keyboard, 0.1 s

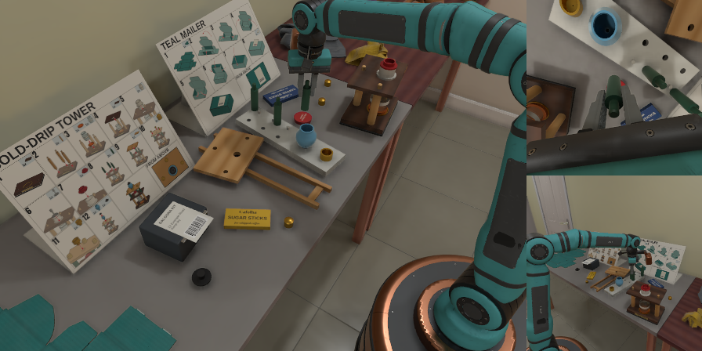R 123 674 987, 0 100 -1, -100 0 -6, 23. Camera 821, 0 72 70, 100 0 0

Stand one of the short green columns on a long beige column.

> d15 r13 w13 x22
